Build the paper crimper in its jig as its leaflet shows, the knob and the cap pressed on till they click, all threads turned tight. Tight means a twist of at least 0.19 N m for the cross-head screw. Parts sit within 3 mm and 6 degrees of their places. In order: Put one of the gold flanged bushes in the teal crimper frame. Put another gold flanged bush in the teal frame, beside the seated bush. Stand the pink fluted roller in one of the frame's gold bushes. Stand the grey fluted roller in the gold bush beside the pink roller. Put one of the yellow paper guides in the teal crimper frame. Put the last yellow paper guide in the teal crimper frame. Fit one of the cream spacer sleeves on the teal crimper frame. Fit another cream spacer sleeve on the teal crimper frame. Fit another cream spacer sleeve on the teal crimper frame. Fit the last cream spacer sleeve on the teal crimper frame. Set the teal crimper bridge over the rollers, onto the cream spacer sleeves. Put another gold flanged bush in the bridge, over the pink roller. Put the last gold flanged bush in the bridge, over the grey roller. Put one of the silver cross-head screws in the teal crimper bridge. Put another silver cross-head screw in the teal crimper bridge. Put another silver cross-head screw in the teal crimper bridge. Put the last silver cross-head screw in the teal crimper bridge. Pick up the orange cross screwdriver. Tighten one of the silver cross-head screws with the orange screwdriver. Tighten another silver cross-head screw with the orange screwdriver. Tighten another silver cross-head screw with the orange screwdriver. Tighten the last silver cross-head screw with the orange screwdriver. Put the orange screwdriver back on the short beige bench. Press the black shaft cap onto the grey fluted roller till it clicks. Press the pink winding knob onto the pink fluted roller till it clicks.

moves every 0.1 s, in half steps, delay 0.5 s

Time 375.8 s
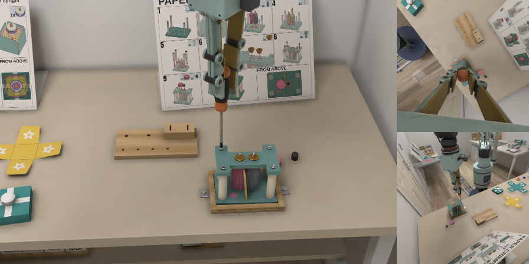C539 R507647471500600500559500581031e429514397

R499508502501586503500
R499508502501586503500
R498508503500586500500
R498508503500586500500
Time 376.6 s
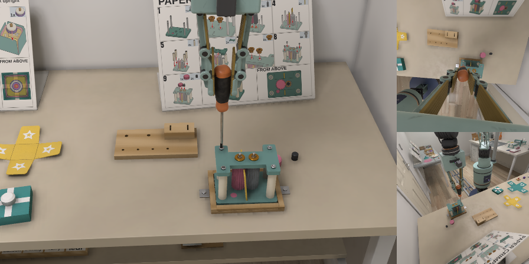C539 R506647472501600500599499485031e429514397

R501508503502586501500
R501508503502586501500
R501508503502586501500
R501508503502586501500
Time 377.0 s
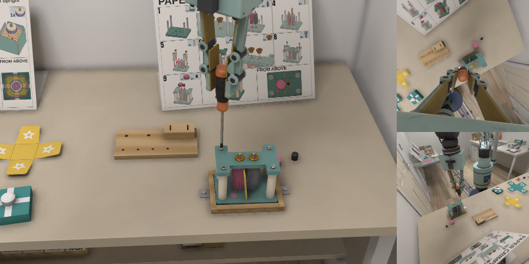C539 R506647472501600499573499431031e429514397

R503508502503586502500
R503508502503586502500
R504508500503588499500
R503508502503590499500
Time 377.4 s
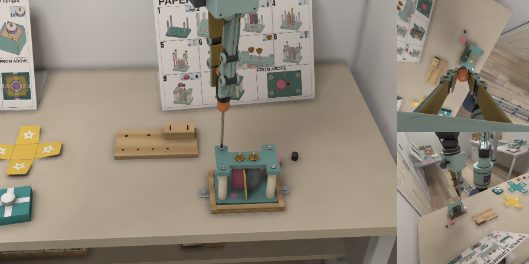C539 R506647473501600499521499402031e429514398

R503508499503590499500
R503508499503590499500
R503508499501590498500
R503508499501590498500
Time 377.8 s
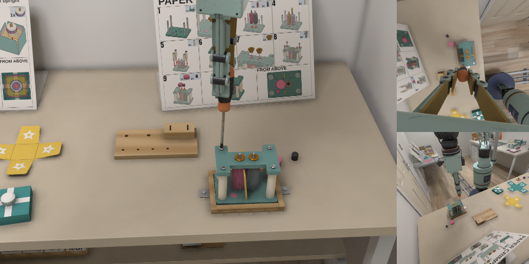C539 R507647473500600499461499408031e430515398

R503508499501588498500
R501508498501588498500
R501508498501590498500
R501508498501590498500
